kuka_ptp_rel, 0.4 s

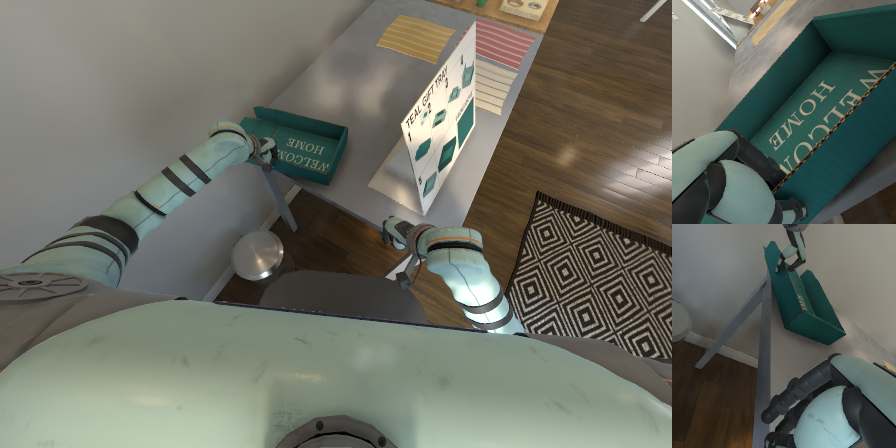R joints -2 24 -35 144 43 -107 48, 274 -100 886, -1 -1 -100, 84 54 -1, 1, tips 8 28 102, 20 41 105, 2 42 106. L joints 27 46 -33 99 53 -70 48, 509 244 840, 0 0 -100, -98 22 0, 0, tips 13 -31 104, 17 -41 105, 3 -42 106. Torso joints 295. Base. Head 6 63. Camera 91 7 1400, 38 4 -92, 10 -100 -1

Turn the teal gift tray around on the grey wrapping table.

R: PTP_REL {A1 0.06, A2 -0.05, A3 0.00, A4 -0.06, A5 0.03, A6 -0.05, A7 0.02}
R: GRIP(0.0)
R: SET_thumb({thumb_x 5.0, thumb_y 24.9, thumb_z -10.8})
R: SET_index({index_x -3.5, index_y -15.5, index_z -9.1})
R: SET_middle({middle_x 1.8, middle_y -8.8, middle_z -4.8})
L: PTP_REL {A1 -2.45, A2 -4.92, A3 0.72, A4 5.30, A5 -7.44, A6 -11.58, A7 16.86}
